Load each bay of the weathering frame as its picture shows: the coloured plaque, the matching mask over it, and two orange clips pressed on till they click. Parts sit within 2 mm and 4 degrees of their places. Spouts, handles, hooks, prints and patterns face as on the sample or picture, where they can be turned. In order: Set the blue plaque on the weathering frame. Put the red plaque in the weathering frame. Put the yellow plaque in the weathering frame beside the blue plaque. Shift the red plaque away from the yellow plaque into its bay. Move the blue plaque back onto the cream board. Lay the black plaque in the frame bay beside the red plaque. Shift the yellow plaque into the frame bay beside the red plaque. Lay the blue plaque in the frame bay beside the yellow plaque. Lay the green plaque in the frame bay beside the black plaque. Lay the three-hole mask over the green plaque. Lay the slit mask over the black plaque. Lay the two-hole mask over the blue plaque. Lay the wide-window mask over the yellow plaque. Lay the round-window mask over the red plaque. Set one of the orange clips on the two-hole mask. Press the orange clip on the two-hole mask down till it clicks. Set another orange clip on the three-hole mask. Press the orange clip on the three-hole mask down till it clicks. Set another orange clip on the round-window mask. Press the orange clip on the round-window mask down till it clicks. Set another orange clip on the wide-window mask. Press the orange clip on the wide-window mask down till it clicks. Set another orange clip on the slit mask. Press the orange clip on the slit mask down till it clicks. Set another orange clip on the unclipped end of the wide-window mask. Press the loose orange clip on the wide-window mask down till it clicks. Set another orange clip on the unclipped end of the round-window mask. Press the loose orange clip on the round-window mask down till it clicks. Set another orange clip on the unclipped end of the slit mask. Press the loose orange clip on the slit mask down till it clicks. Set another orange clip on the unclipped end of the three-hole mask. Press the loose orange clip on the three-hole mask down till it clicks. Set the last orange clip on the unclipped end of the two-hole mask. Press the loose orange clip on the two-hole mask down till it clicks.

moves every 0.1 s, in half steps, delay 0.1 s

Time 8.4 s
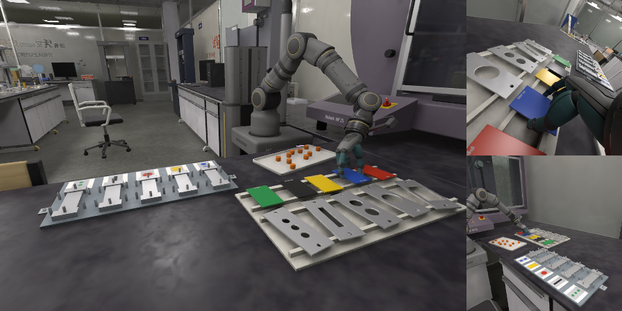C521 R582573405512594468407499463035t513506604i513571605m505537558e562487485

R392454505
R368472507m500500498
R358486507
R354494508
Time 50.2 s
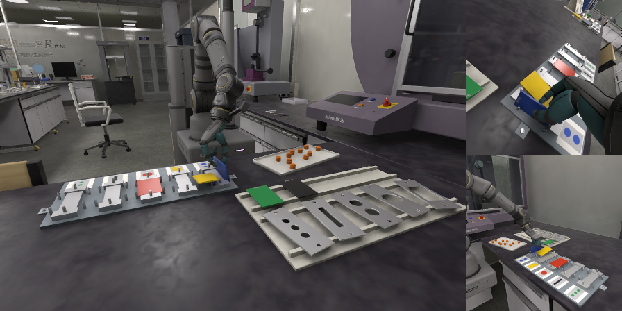C521 R490566410529595486412521457008t513524604i513554605m505536563e476472491

Rt499503500i500496500
Rt500504500i501495500
Ri501495500
Rt500504500i501495500
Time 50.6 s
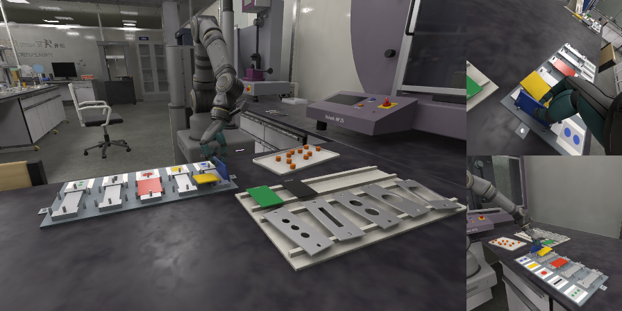C521 R490566410529595486412521457002t513528604i513549605m505536563e476472491

Rt500504500i501495500
Rt500504500
Rt500502500i500497499
Rt501508497i501491496m500500498
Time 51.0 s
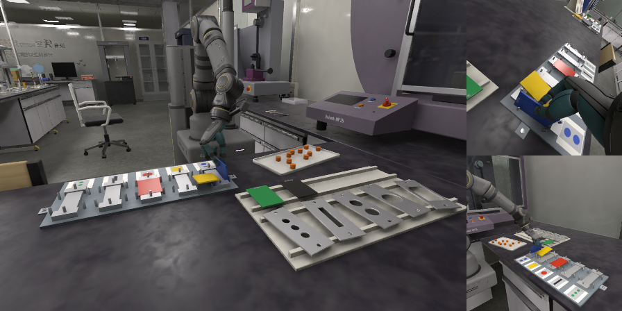C521 R490566410529595486412521457000t513531605i514545606m505536563e476472491

Rt501514494i502486493m500500497
Rt502517493i503486493
Rt502520492i503486493m500500497
Rt502519493i503484493m500500497
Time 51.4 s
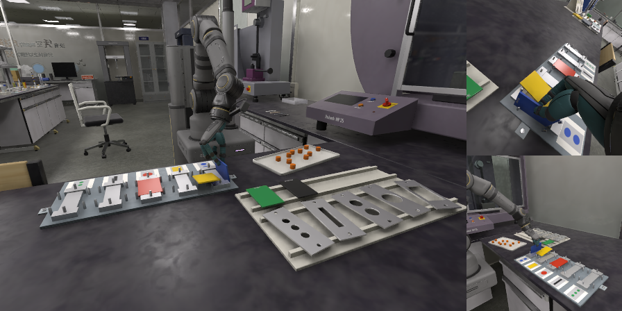C521 R490566410529595486412521457000t513531604i514543605m505536560e476472491

hold
Rt502517494m500500497
hold
hold
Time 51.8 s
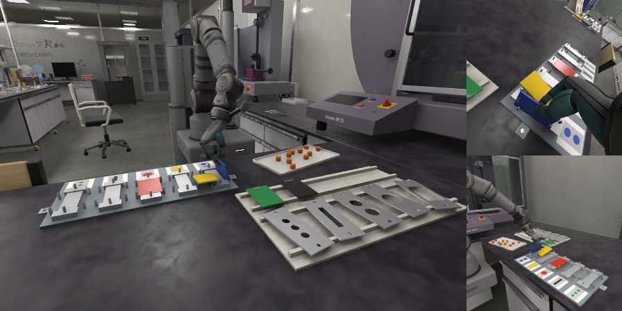C521 R490566410529595486412521457000t513533604i514544606m505536557e476472491

R504474499i503482492m500500498
R514448497
R548438493501500496500
R584446490506502490500m500501498
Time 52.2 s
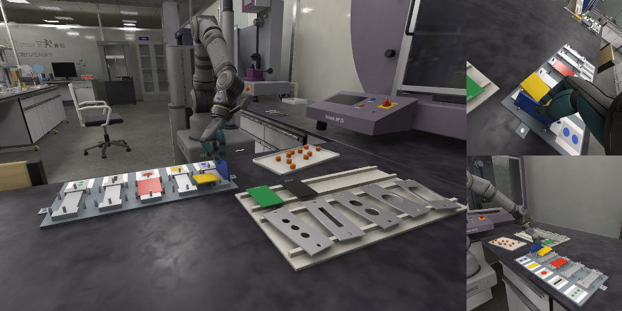C521 R491563409529595485412520457000t513533605i514543606m505536555e476472492

R614466485510502481500
R630484483514504472500
R637496481514504466500
R640502483516504463500
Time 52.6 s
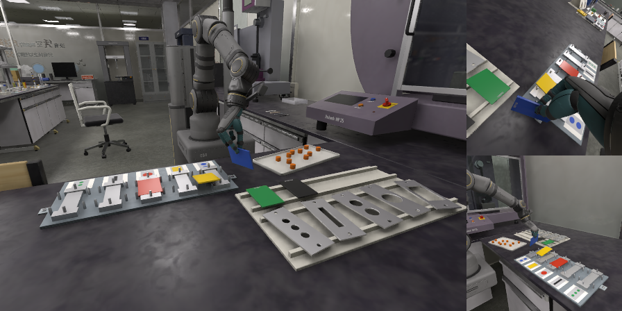C521 R506556408536592489414529459000t512533604i515543606m505537553e478473490

R640504483516504463500
R640506483516504463500
R639506481515504461500
R637506481515504461500
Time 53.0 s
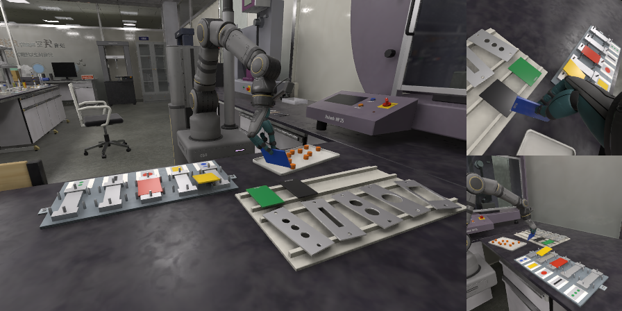C521 R529556405553585495420548464000t512533604i515543606m505537553e484477480

R637506481517506461500t505517493
R634506482516506463500e509562418
R618506484515504468500e509562428
R595506485512504472500e508556440
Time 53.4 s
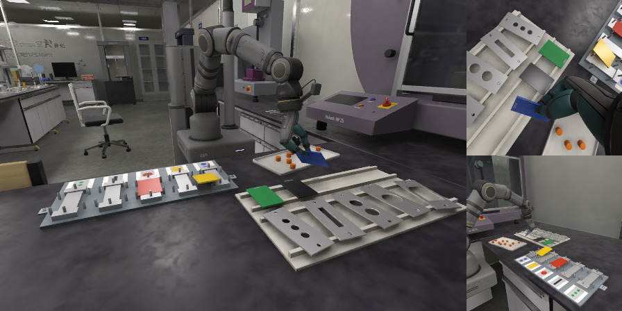C521 R551557403569573501431566471000t512533604i515543606m505537553e486485468

R575508488507502480500e512550454
R561514489505502486500e513546462
R548526493e513544468
R535534494e509542471
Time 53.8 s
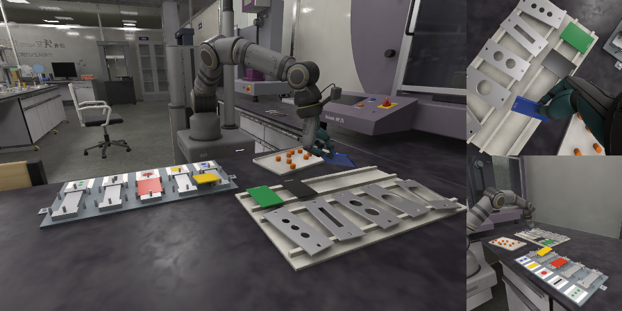C521 R566558401577564504439575476000t512533604i515543606m505537553e488493459

R522536497e503532479
R510528498e498522484
R502518500
R500508500500500498500
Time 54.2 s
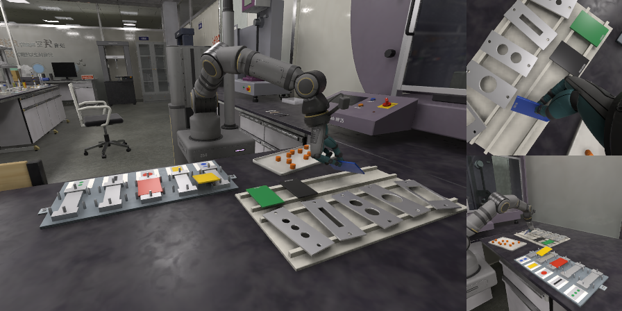C521 R570564400578563504440576476000t512533604i515543606m505537553e489499455

hold
hold
hold
Rt506517493
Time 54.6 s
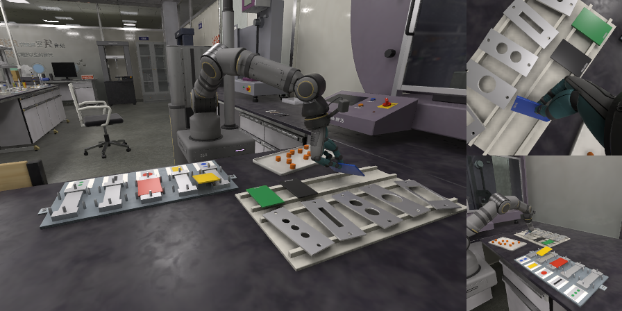C521 R571565400578562504440577476000t512533604i515543606m505537553e489499455

hold
hold
R498500500509510504500
R496504501520520507500e513528487
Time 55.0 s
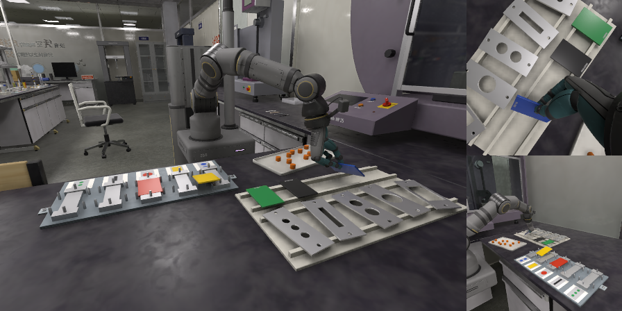C521 R571565400578562503440577476000t513533604i515543606m505537553e489499455

R496506501527526510500
R496506501527526510500e516544480
R498504500521520509500
R498504500516516506500
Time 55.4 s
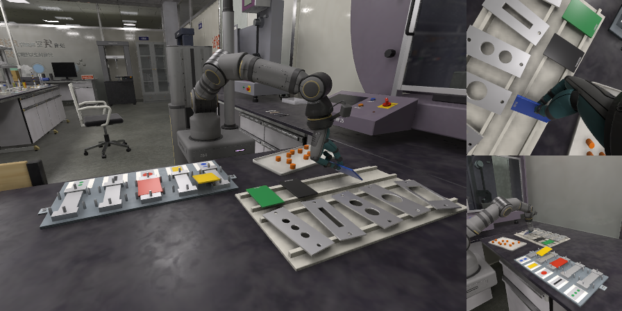C521 R570566400576565502435576494000t513533604i515543606m505537553e491504453

R498506500e506522490
R498510500e498518490
hold
hold
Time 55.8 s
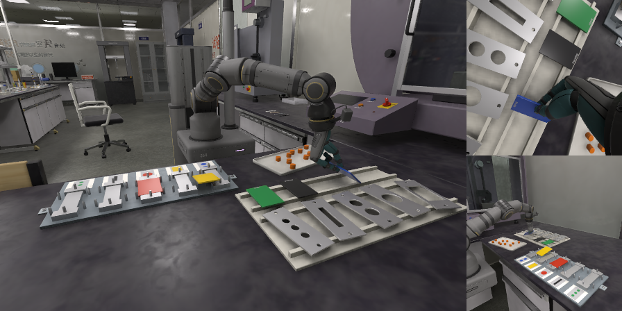C521 R570567400574567502433574502000t513533604i515543606m505537553e492508451

hold
hold
Rt504513495i501487495
Rt501505499i500496499
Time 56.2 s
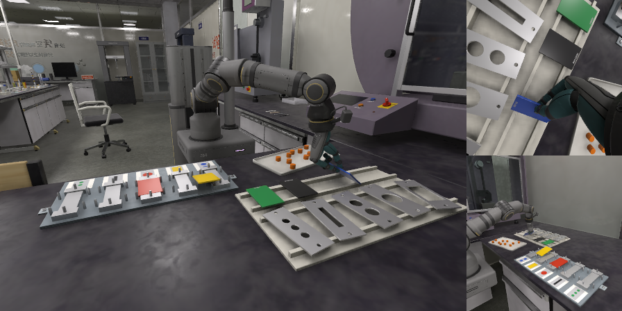C521 R570567400574567502433574502000t513533604i515543606m505537553e492509451

Rt500499500i501500500
Rt500499500i501501500
Rt500498500i500502500
Rt501498500i500503500
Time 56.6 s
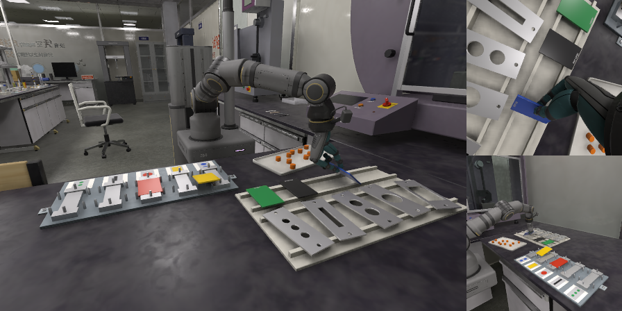C521 R570567400574567502433574502000t512530605i515544606m505537553e492509451

Rt501495500i499511501m500500502
Rt501492499i498517499m500499505
Ri498515499m500500505
Rt500498499i499506498m500500505
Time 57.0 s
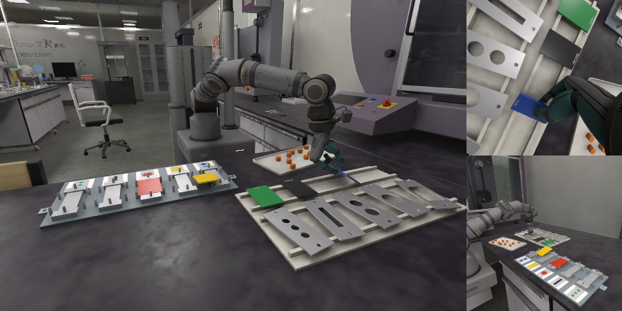C521 R570567400574567502433574502008t513525605i513553607m505537556e492509451

Rt500501500i500499499m500500502
Ri500497500m500500502
Rm500500502
hold
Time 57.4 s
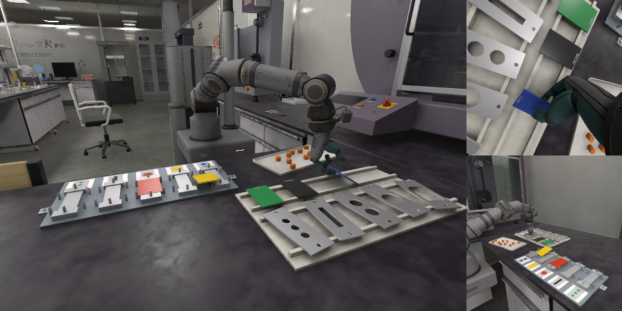C521 R570567400574567502433574502010t513524604i513556605m506537559e492509451

R498500499m500500502
R495508495
R492516492m500500502
R490520492
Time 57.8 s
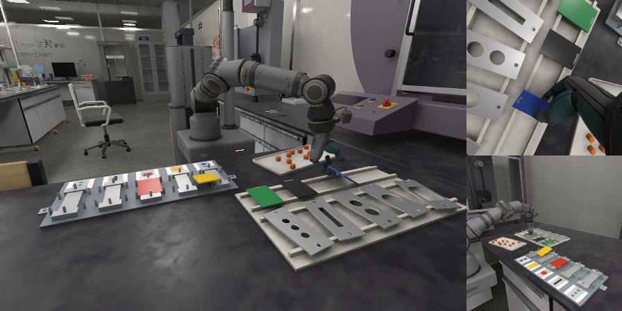C521 R570568400574567501433574502009t513524604i513555605m506537561e492509451

R488520493
R488518495
R488516495
R486512495
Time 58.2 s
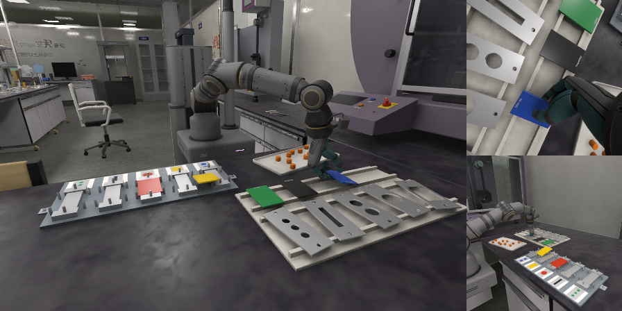C521 R568571399574567502433574502009t513524604i513555605m506537562e491510450

R485508496
R482502494
R482498494
R486498495
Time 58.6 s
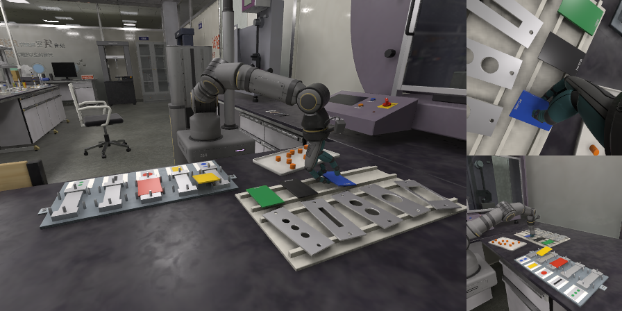C521 R566573398574567501433574502009t513524604i513555605m506537562e489510449

R491498496
hold
hold
hold
Rt498488500
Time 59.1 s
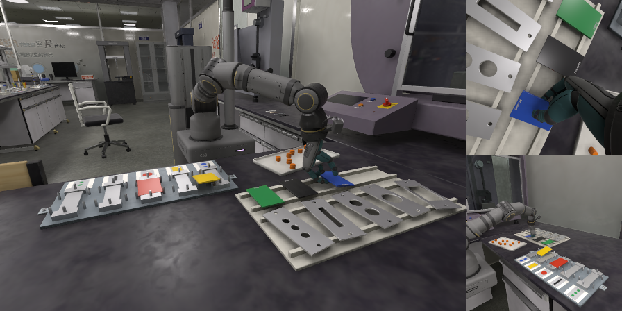C521 R565572397574567502433574502009t513524604i513555605m506537562e488510449

Rt497484501
Rt497483501
Rt497483499
Rt497485499
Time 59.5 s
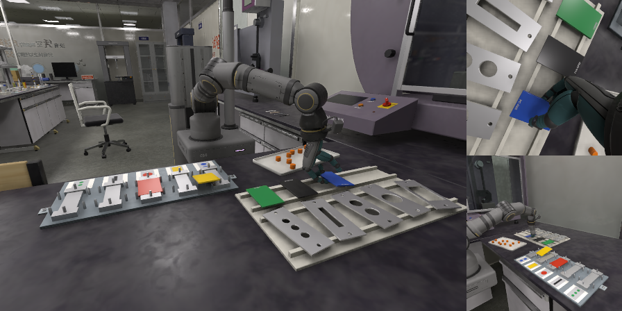C521 R565572397574567502433574502025t510509605i513555605m506537562e488510449

Rt498487498
Rt498489498
Rt499489497
Rt499491497
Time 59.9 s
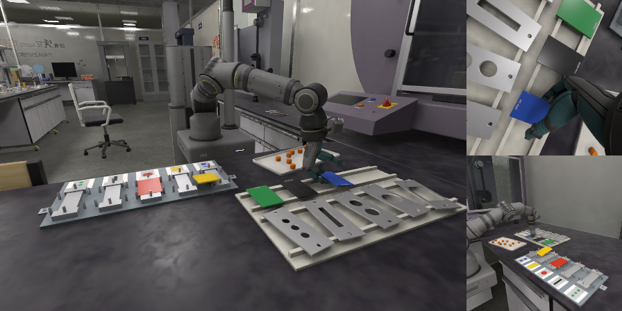C521 R565572397574567502433574502040t508493603i513555605m506537562e488510449

Rt499492497
Rt499493497
hold
hold
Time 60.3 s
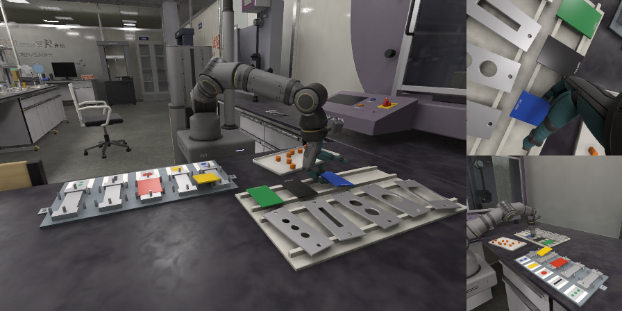C521 R565572397574567502433574502050t507483600i513555605m506537562e488510449

R500500502495496512500
R505502503487492524500
R507502504479488534500
R507502504476486537500
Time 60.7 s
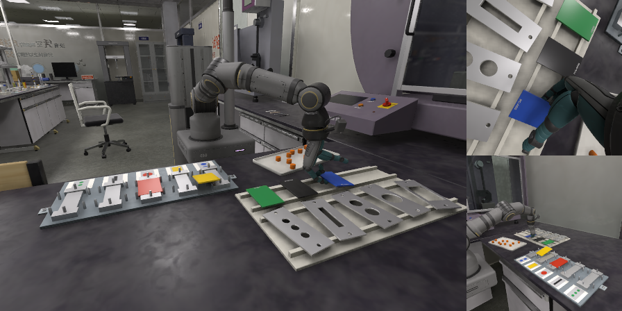C521 R565573398569572501428569498052t506482599i513555605m506537562e490510450

R507502504476484539500
R505504505476484539500
R508504506476484539500
R508504506476486539500
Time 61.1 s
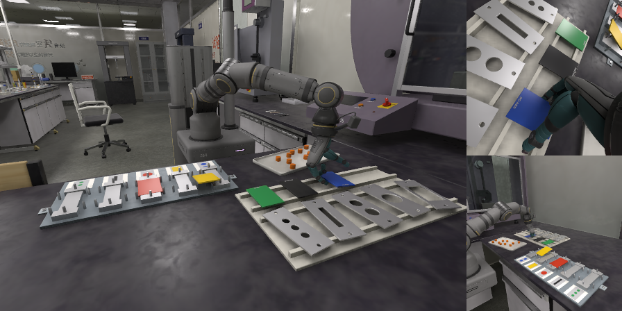C521 R566574398553585496416552483052t506482599i513555605m506537562e499510453

R507502504476486539500
R505502505474486539500
R505502505474484539500
R503502505476486537500
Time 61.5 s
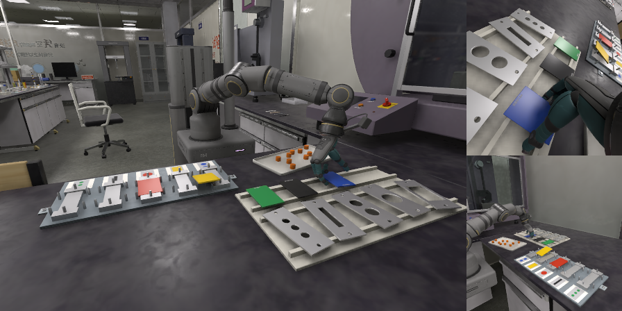C521 R566575399535593488409530471052t506482599i513555605m506537562e507513457

R499502502484490527500
R492500500
R485494496
R482488492499498502500
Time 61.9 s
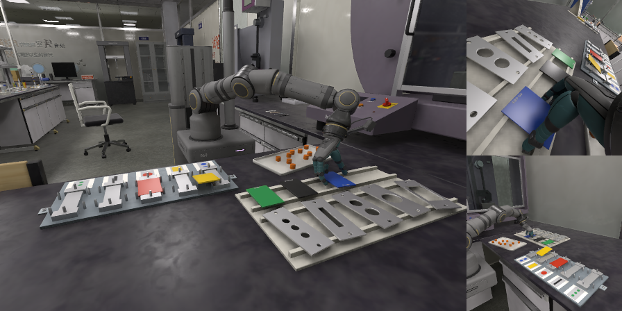C521 R566576399522596481408515464052t506482599i513555605m506537562e512515460

R477476489
R475466490
R480470493
hold
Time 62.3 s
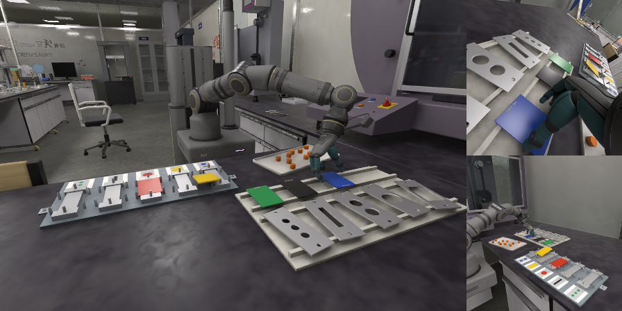C521 R562572398522596481408514463052t506482599i513555605m506537562e510512460

R493492498
hold
hold
hold
R486482495498500500500t503512504i500514500
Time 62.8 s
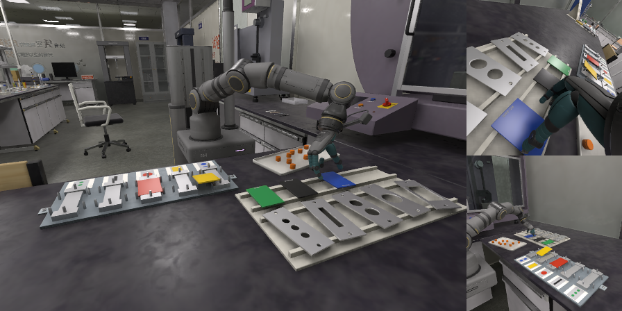C521 R561570397522596481408514463052t506482599i513555605m506537562e509511459

R473466490495500503500t506518505i500523500
R441464477488502509500i500522500
R416472467482502512500
R407488465482502512500
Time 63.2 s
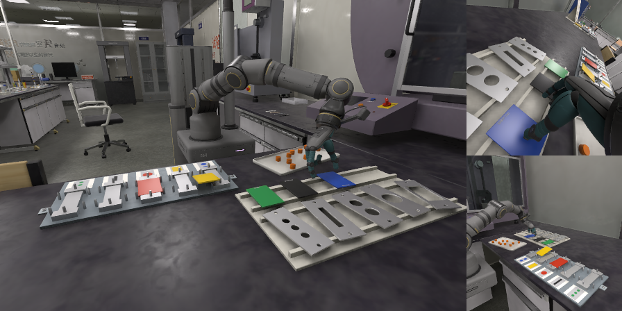C521 R558567396520596479408511463047t511496604i513574606m506537562e506507460

R416498469484502512500
R437510476
R457516484493500506500
R475520490
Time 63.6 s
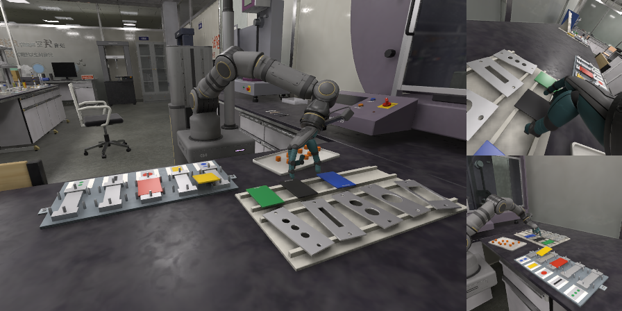C521 R545566390514594470407502463046t512500604i513579606m506537562e499501459

R486520495
hold
R498508499
hold
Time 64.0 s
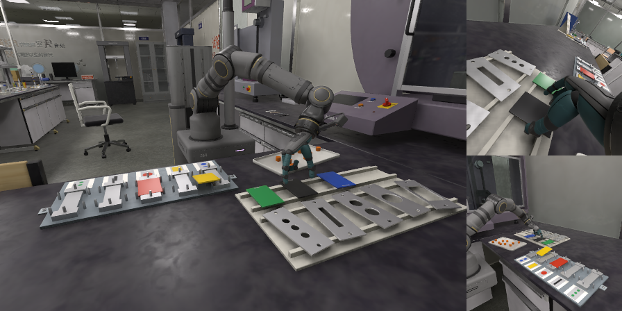C521 R542569389513594469407500463046t512500604i513579606m506537562e498500459

hold
hold
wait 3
R498512500500502500500
R499524502
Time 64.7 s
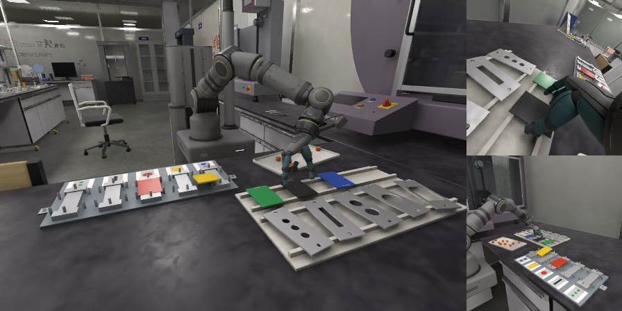C521 R542569389513594469407500463046t512500604i513579606m506537562e498501459

R498532500
R498528500
R498520500
R498510500
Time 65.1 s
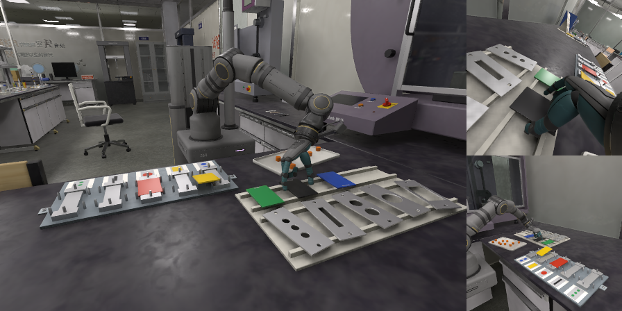C521 R541574389512594468407500464046t512500604i513579606m506537562e499502458

hold
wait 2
Rt500506500i500496500
hold
Ri500496500
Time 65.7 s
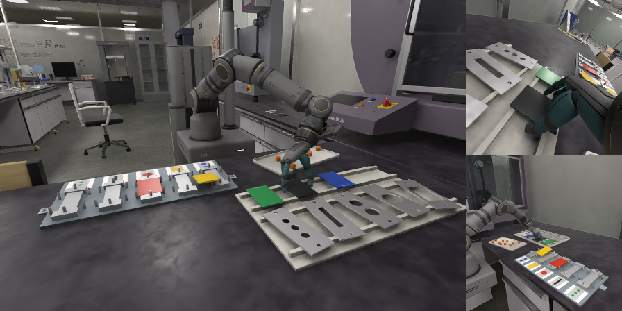C521 R541575389512594468407500464042t512502604i513577606m506537562e499503458

Rt500505500i500496500
Rt500504500i500496500
Rt500504500i500496500
Ri500497500
Rt501508500i501492500m500500498
Rt501513500i501487500m500500497
Ri501486499
R496486499t501515499i501485499m500500497
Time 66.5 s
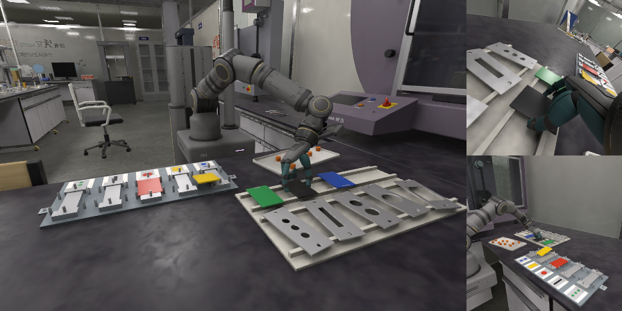C521 R541575389512594468407500464035t513507604i513573605m506537561e499503458

R490462500m500500497
R467444498
R427442497i500486499m500500497
R392456495
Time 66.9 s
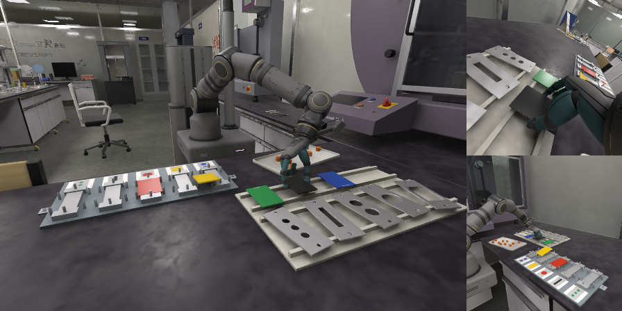C521 R540571389512594468407500464034t513508605i513572605m506537557e497500458

R369472495
R359486495m500500498
R355494496
R355498496500500502500
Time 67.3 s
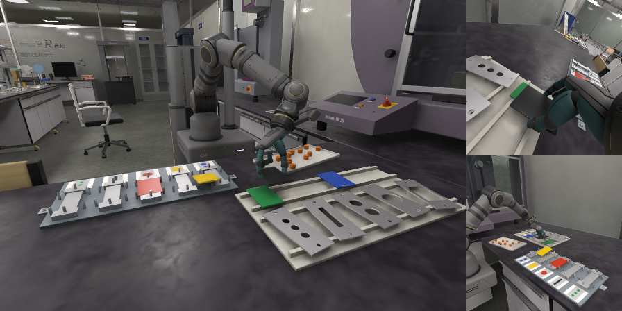C521 R522565388513594468407500464034t513508605i512572605m506537555e486489462

R355500496m500501498
R355500496
R355500496
R355498496
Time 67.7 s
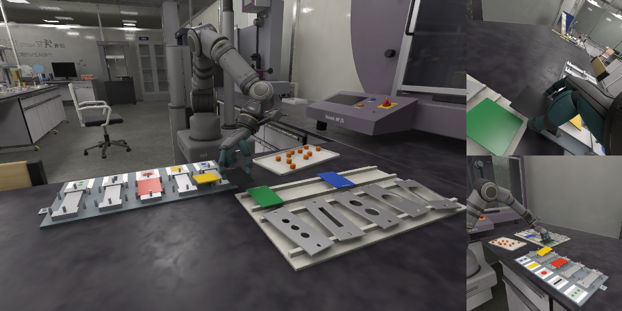C521 R499565388512594468407500463035t513508605i512572605m506538553e476482469

R355498496
R355498496
R355500496
R355500494
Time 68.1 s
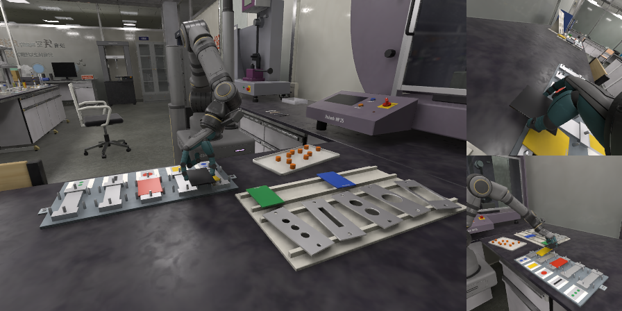C521 R477565387512594468407500463035t513508605i512572605m506538552e469478474

R355498494
R355498496t500515498
R355498496
R357502495
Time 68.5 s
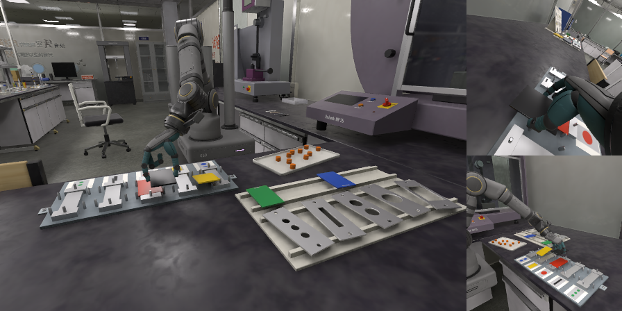C521 R454565386512594469407500463035t513508605i512572605m506538552e464477477

R363504494
R380510496
R409514497
R440520498
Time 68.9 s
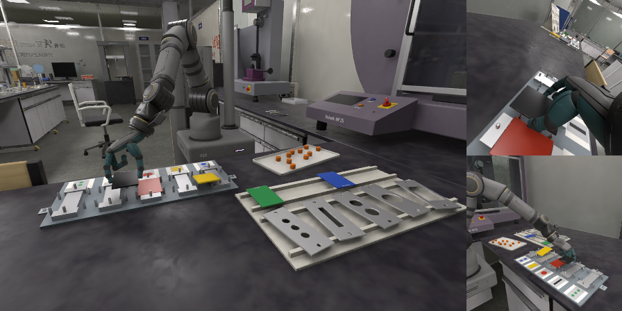C521 R432565385512594469407500463035t512508604i512572605m506538552e458478477

R469520499
R487518499
R496510499
hold
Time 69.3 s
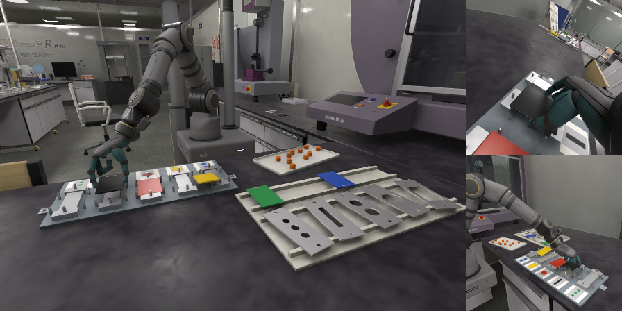C521 R425569385512594468407500464035t512508604i512572605m506538552e455480475

hold
hold
hold
R502508500498498500500
R502516500
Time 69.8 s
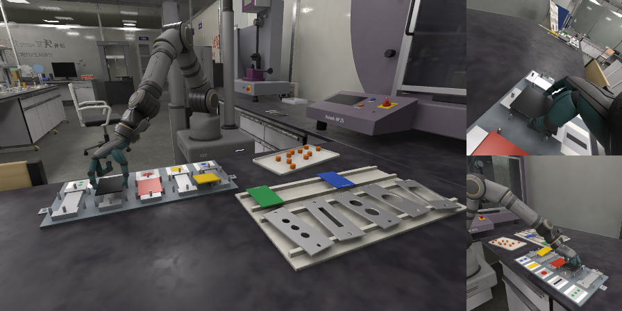C521 R424569385512594468407500464035t512508604i512572605m506538552e455480474

R502522501
R500524500
R500522500
R500518500
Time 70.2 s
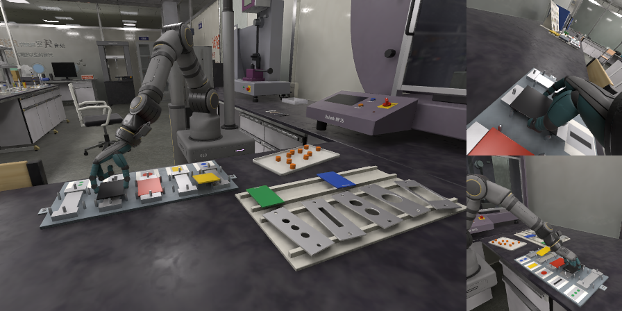C521 R425572385512594468407499463035t512508604i512572605m506538552e455481473

R500514500
R500510500t500514499i502486499
hold
hold
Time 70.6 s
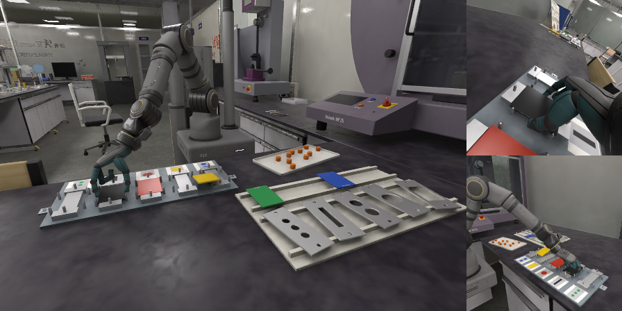C521 R425575385512594468407499463035t512508604i513572605m506538552e455482472

hold
hold
hold
R500502500
R502502500
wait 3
R500498500
R498494499
R498496499
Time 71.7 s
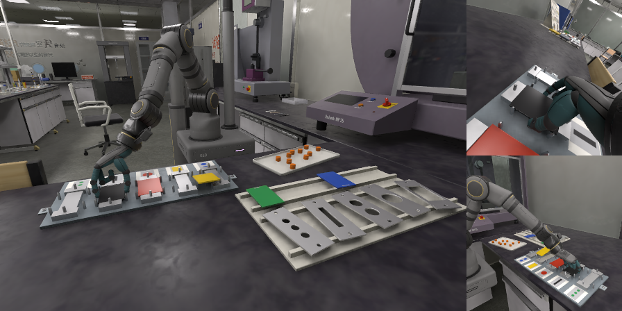C521 R425575385512594468407499463035t512508604i513572605m506538552e455482472

R498500499
hold
R500504500
R500504500
